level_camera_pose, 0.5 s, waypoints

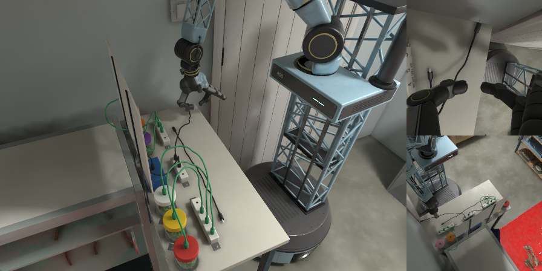R -20 741 1019, 10 99 10, 88 -14 46, 24, tips 0 -25 158, 30 124 158, 0 23 160, -30 124 157. Camera 1678, 1 67 74, 100 -1 0
R495685505510599510588486546024t500500500i500500500m500500500r500500500

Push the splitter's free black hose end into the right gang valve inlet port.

R496682503511597522548475584024i500501499r500500501
